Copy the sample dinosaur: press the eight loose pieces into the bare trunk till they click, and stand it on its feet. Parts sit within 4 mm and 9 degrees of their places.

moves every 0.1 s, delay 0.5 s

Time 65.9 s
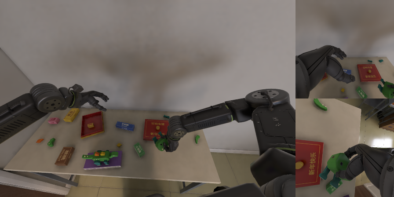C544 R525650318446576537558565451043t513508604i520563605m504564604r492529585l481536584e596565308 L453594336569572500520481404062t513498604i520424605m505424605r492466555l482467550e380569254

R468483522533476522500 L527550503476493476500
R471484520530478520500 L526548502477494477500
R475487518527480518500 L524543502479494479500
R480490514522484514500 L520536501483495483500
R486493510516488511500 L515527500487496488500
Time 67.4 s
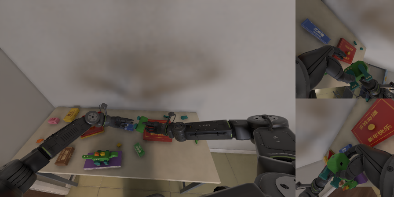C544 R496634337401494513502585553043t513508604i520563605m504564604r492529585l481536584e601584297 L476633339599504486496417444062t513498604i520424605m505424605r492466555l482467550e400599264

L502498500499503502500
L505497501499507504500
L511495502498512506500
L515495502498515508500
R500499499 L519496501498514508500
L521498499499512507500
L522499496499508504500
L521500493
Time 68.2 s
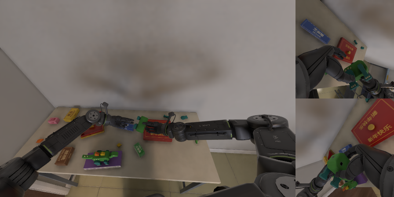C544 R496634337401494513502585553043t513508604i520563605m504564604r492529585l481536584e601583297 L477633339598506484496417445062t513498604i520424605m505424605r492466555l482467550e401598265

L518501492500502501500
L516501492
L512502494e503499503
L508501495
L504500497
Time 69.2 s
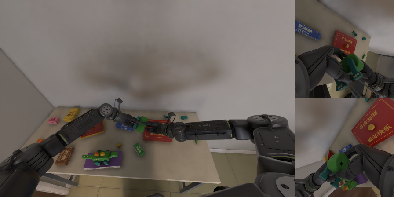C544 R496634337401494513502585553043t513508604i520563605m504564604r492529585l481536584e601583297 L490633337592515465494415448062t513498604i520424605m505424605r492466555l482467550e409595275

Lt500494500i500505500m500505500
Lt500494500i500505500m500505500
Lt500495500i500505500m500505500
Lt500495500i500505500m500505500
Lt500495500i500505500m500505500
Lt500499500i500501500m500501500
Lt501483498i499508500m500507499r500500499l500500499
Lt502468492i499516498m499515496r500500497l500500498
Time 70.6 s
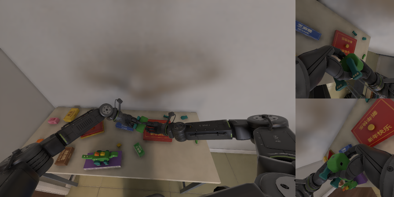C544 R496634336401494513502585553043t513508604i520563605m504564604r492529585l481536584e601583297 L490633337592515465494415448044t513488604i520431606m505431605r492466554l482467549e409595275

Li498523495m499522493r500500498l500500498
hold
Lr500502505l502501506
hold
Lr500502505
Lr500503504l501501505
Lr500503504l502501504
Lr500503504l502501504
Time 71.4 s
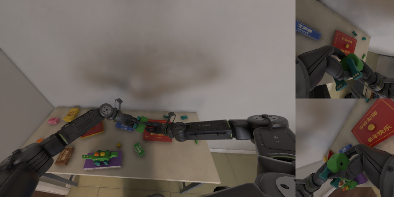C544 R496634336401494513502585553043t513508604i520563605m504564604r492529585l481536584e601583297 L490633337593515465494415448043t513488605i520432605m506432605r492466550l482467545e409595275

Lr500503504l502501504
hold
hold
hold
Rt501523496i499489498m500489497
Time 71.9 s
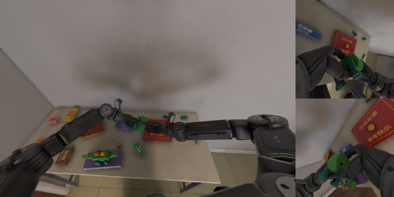C544 R496634336401494513502585553043t513508604i520563605m504564604r492529585l481536584e601583297 L490633337593515465494415448043t513488605i519432605m506432605r492471558l484469554e409595275

Rt500499500i500499500m500499500
Ri500501500m500501500
Rt500499500i500502500m500501500
Rt500499499i500503500m500502500
Rt500499499i500503500m500502500r500499498l501499498
Rt500495499i500510500m500509500r500498487l504494484
Rt500494501i500517500m501515501r500500480l503495476
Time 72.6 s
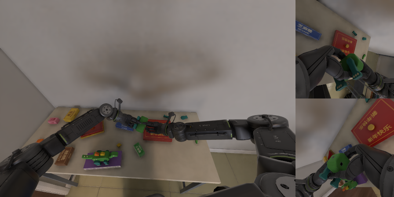C544 R496634336401494513502585553045t513506604i520563605m504565604r492529585l481536584e601583297 L490633337593515465494415448044t513488605i519432605m506432605r492473563l485470557e409595275

Rt500496501i500521499m501512501r500503479l501498477
Rt500500501i500521498m501505500r499505486l500501484
Ri501522497m500499500l500501491 Lr500501502l500501504
Ri501522496m500496500l500500496 L502497498
R501501500t500501500i502522496l499501497 Lm499525492l500501504
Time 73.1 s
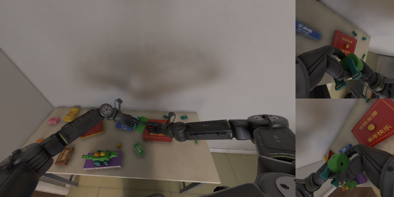C544 R496633336401494513502585553054t513503603i520566605m504572605r493527576l483532575e601583296 L490633337593515465494415448044t512488605i519432605m506432605r492473563l485470557e409595275

R505502499i502523495r500501499l499501497 Lr500500501l501501504
R511502498i502523495l500501498 Lt504461485l501501504
R519503497i502517495r500501498 Ll501500504
R527502495i500490502
R534501494i499483504
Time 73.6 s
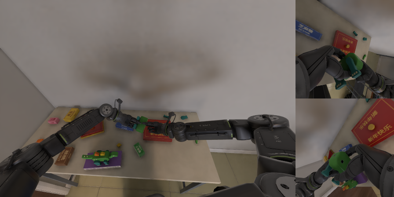C544 R496633336401494513502585553062t513501604i519573606m505578605r492532558l483532553e602583296 L490633337593515465495415448044t513485604i519429606m506430606r493474565l484471560e409595275

R536502494i499485503 L497500498502500500500
R535501494i500492501 L491500498505499500500
R529501495 L479501497512499501500
R521501495 L465502497520498503500
R513500496 L448504496529497506500
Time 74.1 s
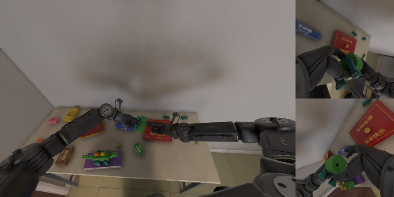C544 R503634336401494513502585553068t513502604i521588603m505577605r492533556l482533550e605583293 L491633337592515465494415448043t513486604i519431606m505430606r493474566l484473564e409595275

L434505495536496510500
L423504494540496515500
L419501492541497520500e456483448
L417497490539498525500
R500500499 L418492488537499529500
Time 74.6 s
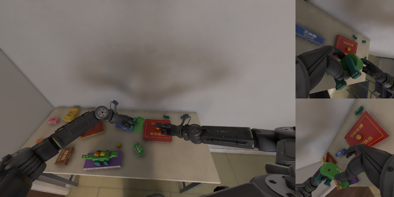C544 R515635334401494513502585553063t513502604i520577605m505577605r492533556l482533550e612581283 L483634337593521469496423437043t513486604i519431606m505431606r493474566l484473565e404595271

L420488485534500532500
L423482484532501535500
L431479483529502536500
L440477484525503534500
L453479486520503529500
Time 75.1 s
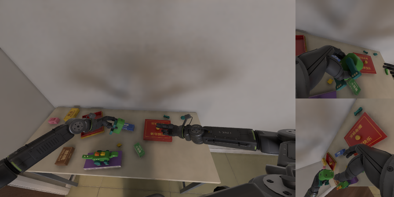C544 R516635334401494513502585553063t513502604i520577605m505577605r492533556l482533550e614581282 L456636336586550491512463408043t513487605i519431606m505431606r493474566l484472565e388591252

L467483490514503522500
L480488493509502515500
L490493496
hold
hold
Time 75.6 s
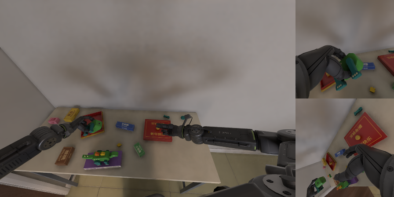C544 R516635334401494513502585553063t513502604i520577605m505577605r492533556l482533550e614582282 L423630331550584522515517403043t513487605i519431606m505431606r493474566l484472565e377579233

L500499499
hold
Rt500498500i500503500m500503500
Rt500492500i500508500m500508500
Rt500488499i500511500m500512500
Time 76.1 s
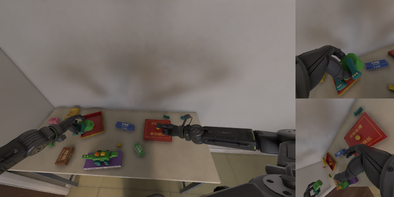C544 R516635334401494513502585553063t513502604i520577605m505577605r492533556l482533550e614582282 L415627329536588530509529405043t513487605i519431606m505431606r493474566l484472565e375575227

hold
Ri499504499
hold
Ri500501500
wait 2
R502496503498503502500t500503501i500494501m500498500
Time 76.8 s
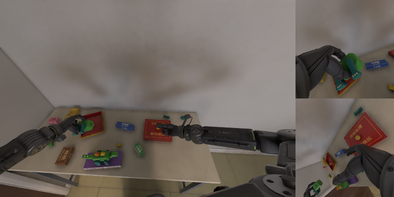C544 R516635334401494513502585553081t513491604i520588605m505588606r492533556l482533550e614582282 L415627329536588530509529405043t513487605i519431606m505431606r493474566l484472565e375575227

R505492508496507504500t500508501i500489501m500492500
R510486517493515508500t500511501i500488501m500489500
R516480525490521512500t500512501i500489500m500489500
R522475534486528517500t500511500i500489500m500488500
R527472541484533521500t500511500i500496500m500489500
R532472545483536524500t500504500i500496500m500495500
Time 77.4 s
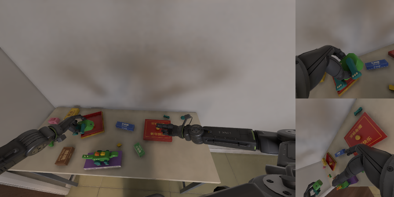C544 R516635334401494514502585553081t513490603i520588605m505589605r492533556l482533550e614581282 L415627329536588530509529405043t513487605i519431606m505431606r493474566l484472565e375575227

R535474546483536526500t500504500m500496500
R538477544482536528500t500507499i500495499m500496499l500500499
R541480541483535529500t500500499i500499500m500498500l500500499
R542484537483535530500t500504500i500497500m500497500
R543487534483534531500t500498500i500501500m500501500l500500501
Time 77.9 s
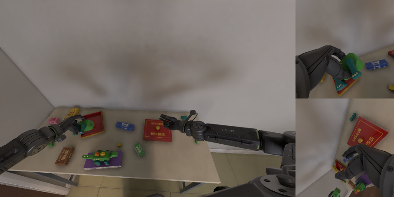C544 R521628344409484538501591541054t513505605i520570606m505573606r492533556l482533550e616581280 L415627329536588530509529405043t513487605i519431606m505431606r493474566l484472565e375575227

R544491531484533532500
R545495528484533533500
R544500525485532534500
R543505522485532534500
R541509519486531535500
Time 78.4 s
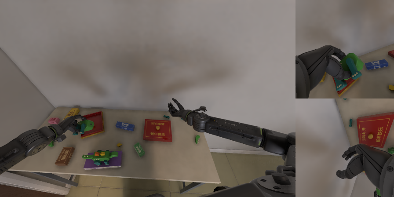C544 R539618365453472583479596520042t513512604i520567605m505567605r492533556l482533550e616582278 L415627329536588530509529405043t513487605i519431606m505431606r493474566l484472565e375575227

R540512516486531535500
R537517513486530535500
R535520511486530535500
R532524509486529535500e489518501
R529527507486530536500e488519502
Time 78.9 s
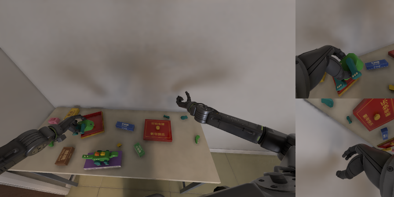C544 R558617378506483598445582517044t513511604i520568605m505568605r492533556l482533551e615584278 L415627329536588530509529405043t513487605i519431606m505431606r493474566l484472565e375575227

R525530505487529536500
R522532503487530536500
R518535502487529536500
R514537500487529536500
R510539500487529536500
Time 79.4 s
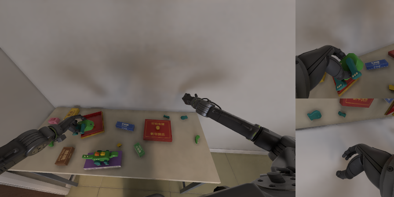C544 R574624383546516587422553532044t513511604i520568605m505568605r492533556l482533551e612589278 L415627329536588530509529405043t513487605i519431606m505431606r493474566l484472565e375575227

R506539499486529536500
R502541499486529536500
R498541499486529536500
R494542499486529536500
R490542500486528535500
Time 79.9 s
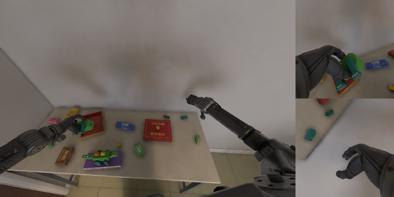C544 R584639384558557558421521558044t513511604i520568605m505568605r492533556l482533551e607596279 L415627329536588530509529405043t513487605i519431606m505431606r493474566l484472565e374575227

R488540501487526532500
R488535501488523528500
R489527501491518522500
R492519501494513516500
R495511500497507509500
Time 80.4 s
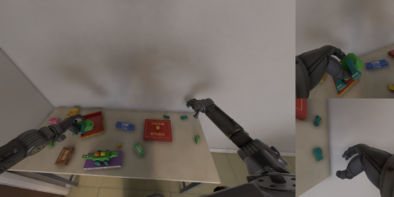C544 R584657384536590523446501584044t513511604i520568605m505568605r492533556l482533551e597604283 L415627329536588530509529405043t513487605i519431606m505431606r493474566l484472565e374575226

hold
hold
hold
R500499499500500500500
hold
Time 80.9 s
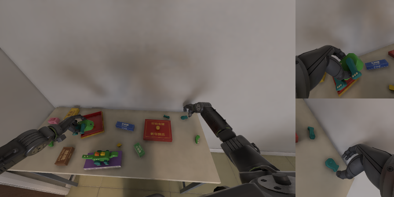C544 R578671384503600501474500596044t513511604i520568605m505568605r492533556l482533551e587607289 L415627329536588530509529405043t513487605i519431606m505431606r493474566l484472565e375575226

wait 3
R498501499500501500500
R496504500
R493508500
R492513500500501500500
R492518500500501500500
R493521499
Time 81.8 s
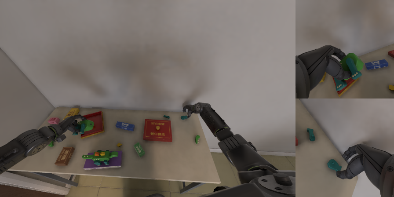C544 R578672384500600500476500597044t513511604i520568605m505568605r492533556l482533551e586607290 L415627329536588530509529405043t513487605i519431606m505431606r493474566l484472565e375575226

R496521499
R497518499
R499514499
R500510499
hold
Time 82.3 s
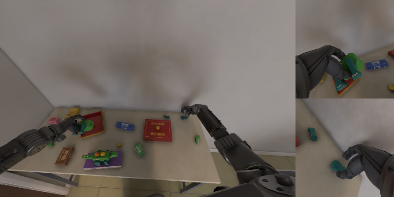C544 R575677384500600500478500597044t513511604i520568605m505568605r492533556l482533551e582608292 L415627329536588530509529405043t513487605i519431606m505431606r493474566l484472565e375575226

hold
R500500498
hold
hold
Rt500503500i500497500m500498500
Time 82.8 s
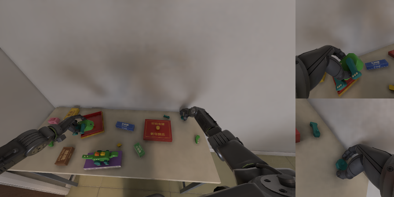C544 R574684384500600500478500598044t513511604i520568605m505568605r492533556l482533551e577608295 L415627329536588530509529405043t513487605i519431606m505431606r493474566l484472565e375575226

Rt500505500i500495500m500495500
hold
Rt500505500i500495500m500496500
Rt500504500i500495500m500496500
Rt500504500i500495500m500496500
Rt500504500i500495500m500496500
Rt500504500i500495500m500496500
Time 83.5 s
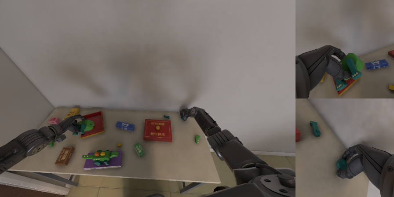C544 R574684384500600500478500598039t513513604i520565605m505565605r492533556l482533551e577608295 L415627329536588530509529405043t513487605i519431606m505431606r493474566l484472565e375575226

Rt500504500i500495500m500496500
Rt500499500i499500500m500496500
Rt500504499i499498499m500499499l500500499
Rt501510498i499496499m500498499r500501498l500500498
Rt501515497i500494498m500497498r500500497l501500498
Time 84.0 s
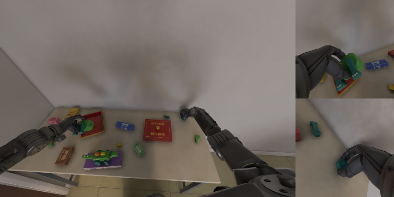C544 R574684384500600500478500598029t513517604i520559605m505559605r492533556l482533551e577608296 L415627329536588530509529405043t513487605i519431606m505431606r493474566l484472565e375575227

Ri500494499m500496499l501500498
R500499499t501512498m500495499r500500498l501500498
R500496499i499493499r500500498
R500492499r500500498l500500498
R500483499
R501476498m500495498r500500498l500500498
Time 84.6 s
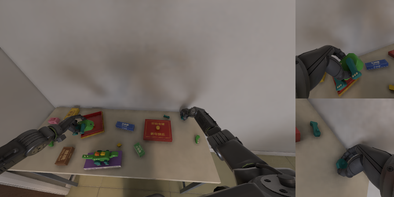C544 R574684384500600500478500598027t513518604i520558605m505557605r492534554l482533549e577608296 L415627329536588530509529405043t513487605i519431606m505431606r493474566l484472565e375575227

R501468495
R499466490501498500500r500500498l500501498
R496466480502494499500
R493470468502489498500
R488476452503483496500r500501499l500501499
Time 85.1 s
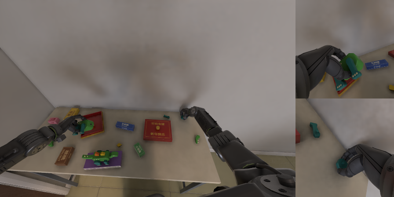C544 R574682384500600500478500598026t513519604i520558606m505557605r492533551l482533546e578608294 L415627329536588530509529405043t513487605i519431606m505431606r493474566l484472565e375575226

R484481439504478495500
R479485429504473495500
R474487424504469495500
R471490423503466495500r499501499
R467493423502464495500
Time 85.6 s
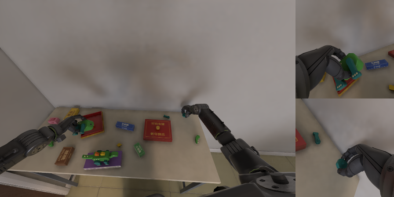C544 R573670380501600502473499596026t513518604i520558606m506557605r492533549l482534544e589609285 L415627329536588530509529405043t513487605i519431606m505431606r493474566l484472565e375575226

R464496425501462495500
R460499428499460496500
R455504433497458497500
R451509439495456498500
R447516448493455500500
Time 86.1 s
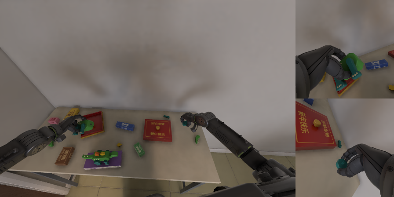C544 R566664357507599509445497584026t513518604i520558606m506557605r492534548l482535543e606606265 L415627329536588530509529405043t513487605i519431606m505431606r493474566l484472565e374575227

R443522458491456501500
R444527470490460502500
R448529480489465503500
R459527489491474503500
R470525495493482503500
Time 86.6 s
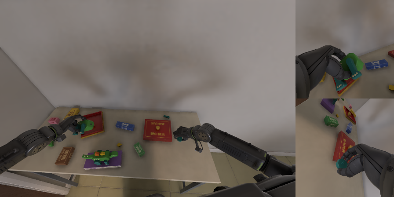C544 R549664327508599514408502538026t513518604i520558606m506557605r491535547l482535543e614597261 L415627329536588530509529405043t513487605i519431606m505431606r493474566l484472565e374575227

R483522498
R492519499
R498517499
R500514499
R501511500
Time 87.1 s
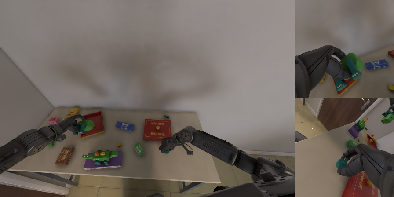C544 R529673315502600504401502490026t513518604i520558606m506557605r491535547l482535543e601608270 L415627329536588530509529405043t513487605i519431606m505431606r493474566l484472565e375575227

R501507500
hold
hold
hold
R501500499t501509498i499495499m499496499r500501500
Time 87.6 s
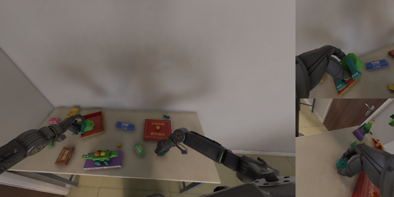C544 R523682314500600500402500479026t513518604i520558606m506557605r491535547l482535543e595613273 L415627329536588530509529405043t513487605i519431606m505431606r493474566l484472565e375575227

Rt500503500i500498500m500499500
Rt500499500i500501500m500501500r500499500
Rt500499500i500501500r500499500
Rt500498500i500502500m500502500
Rt500498500i500503500m500503500
